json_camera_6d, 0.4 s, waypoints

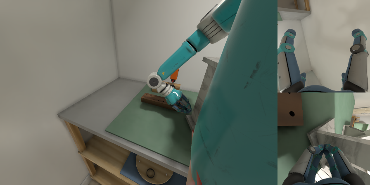R 235 82 502, 75 65 6, 15 -9 -98, 0, tips 0 -7 124, 7 0 125, 0 6 125, -7 0 125. L -468 243 -81, -22 -47 85, -73 66 17, 126, tips 0 86 115, 86 0 115, 0 -86 115, -86 0 115. Base. Head -55 30. Camera 403, 0 -87 -50
{"right": {"position": [0.235, 0.082, 0.502], "rotation": [0.637, -0.752, 0.167, 0.155, -0.088, -0.984], "gripper": 0.000, "thumb": [0.000, -0.007, 0.124], "index": [0.007, 0.000, 0.125], "middle": [0.000, 0.006, 0.125], "ring": [-0.007, 0.000, 0.125]}, "left": {"position": [-0.468, 0.243, -0.081], "rotation": [0.644, 0.587, 0.490, -0.732, 0.659, 0.173], "gripper": 0.126, "thumb": [0.000, 0.086, 0.115], "index": [0.086, 0.000, 0.115], "middle": [0.000, -0.086, 0.115], "ring": [-0.086, 0.000, 0.115]}, "base": [0.000, 0.000, 0.000], "head": [-0.956, 0.522]}

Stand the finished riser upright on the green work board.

{"right": {"position": [0.237, 0.083, 0.503], "rotation": [0.638, -0.752, 0.169, 0.156, -0.088, -0.984], "gripper": 0.000, "thumb": [0.000, -0.002, 0.122], "index": [-0.003, 0.000, 0.120], "middle": [0.000, -0.003, 0.120], "ring": [0.002, 0.000, 0.120]}, "left": {"position": [-0.468, 0.243, -0.081], "rotation": [0.644, 0.587, 0.490, -0.732, 0.659, 0.173], "gripper": 0.126, "thumb": [0.000, 0.086, 0.115], "index": [0.085, 0.000, 0.115], "middle": [0.000, -0.086, 0.115], "ring": [-0.086, 0.000, 0.115]}, "base": [0.000, 0.000, -0.001], "head": [-0.956, 0.522]}
